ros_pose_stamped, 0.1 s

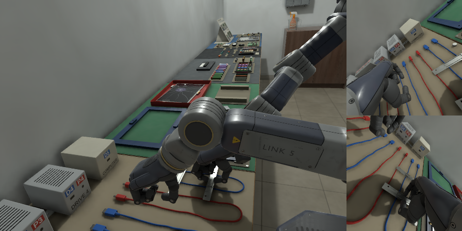R 478 276 2, 0 -4 -100, 100 -1 0, 4, tips 18 32 106, 18 60 108, 6 43 71, -10 40 63, -21 39 57. L 565 433 70, 0 0 -100, -100 1 0, 11, tips 17 -29 106, 17 -66 108, 7 -44 74, -10 -40 66, -22 -39 60. Base. Camera 374 761 444, 34 -84 -42, -94 -33 -10
right_pose: {position: {x: 0.4778, y: 0.2762, z: 0.0021}, orientation: {x: 0.711, y: 0.703, z: -0.015, w: 0.014}}
right_gripper: {position: 0.0042}
right_thumb: {thumb_x: 0.0175, thumb_y: 0.0323, thumb_z: 0.1064}
right_index: {index_x: 0.0181, index_y: 0.0596, index_z: 0.1078}
right_middle: {middle_x: 0.0061, middle_y: 0.0433, middle_z: 0.0709}
right_ring: {ring_x: -0.0097, ring_y: 0.0403, ring_z: 0.0627}
right_little: {little_x: -0.0213, little_y: 0.0392, little_z: 0.0569}
left_pose: {position: {x: 0.5647, y: 0.4326, z: 0.0699}, orientation: {x: -0.704, y: 0.710, z: -0.001, w: 0.002}}
left_gripper: {position: 0.0110}
left_thumb: {thumb_x: 0.0172, thumb_y: -0.0286, thumb_z: 0.1060}
left_index: {index_x: 0.0174, index_y: -0.0657, index_z: 0.1076}
left_middle: {middle_x: 0.0067, middle_y: -0.0435, middle_z: 0.0738}
left_ring: {ring_x: -0.0098, ring_y: -0.0400, ring_z: 0.0660}
left_little: {little_x: -0.0216, little_y: -0.0388, little_z: 0.0596}
base: {forward: 0.0000, left: 0.0000, turn_left: 0.000}

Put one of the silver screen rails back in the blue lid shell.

right_pose: {position: {x: 0.4792, y: 0.2730, z: 0.0202}, orientation: {x: 0.702, y: 0.712, z: -0.016, w: 0.014}}
right_gripper: {position: 0.0000}
right_thumb: {thumb_x: 0.0176, thumb_y: 0.0357, thumb_z: 0.1044}
right_index: {index_x: 0.0185, index_y: 0.0548, index_z: 0.1057}
right_middle: {middle_x: 0.0061, middle_y: 0.0433, middle_z: 0.0685}
right_ring: {ring_x: -0.0097, ring_y: 0.0400, ring_z: 0.0624}
right_little: {little_x: -0.0213, little_y: 0.0402, little_z: 0.0554}
left_pose: {position: {x: 0.5647, y: 0.4325, z: 0.0700}, orientation: {x: -0.704, y: 0.710, z: -0.001, w: 0.003}}
left_gripper: {position: 0.0115}
left_thumb: {thumb_x: 0.0172, thumb_y: -0.0285, thumb_z: 0.1060}
left_index: {index_x: 0.0176, index_y: -0.0658, index_z: 0.1074}
left_middle: {middle_x: 0.0067, middle_y: -0.0436, middle_z: 0.0739}
left_ring: {ring_x: -0.0098, ring_y: -0.0401, ring_z: 0.0662}
left_little: {little_x: -0.0215, little_y: -0.0387, little_z: 0.0598}
base: {forward: -0.0001, left: -0.0001, turn_left: 0.000}
